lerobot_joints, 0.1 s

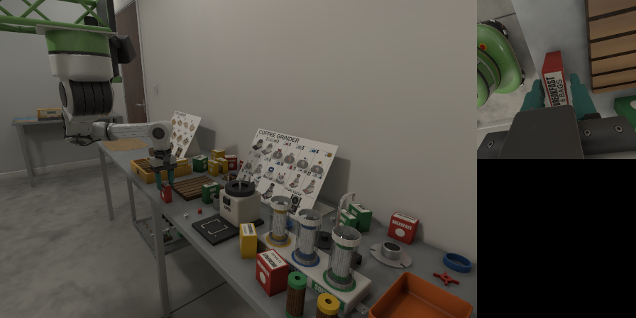R joints -97 67 106 131 -62 -94 -124, 571 121 68, 0 0 -100, 100 -3 0, 40. Torso joints 442. Base. Camera 228 -823 483, 58 76 -30, 80 -60 1
{"j1.pos": -97.4, "j2.pos": 66.7, "j3.pos": 105.8, "j4.pos": 130.9, "j5.pos": -62.3, "j6.pos": -94.1, "j7.pos": -124.1, "grip.pos": 43, "t1.pos": 442.0, "forward.pos": 0.0, "left.pos": 0.0, "turn_left.pos": 0.0}

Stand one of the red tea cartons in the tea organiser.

{"j1.pos": -97.4, "j2.pos": 66.7, "j3.pos": 105.9, "j4.pos": 130.8, "j5.pos": -62.3, "j6.pos": -94.1, "j7.pos": -124.1, "grip.pos": 24, "t1.pos": 441.9, "forward.pos": 0.0, "left.pos": 0.0, "turn_left.pos": 0.0}
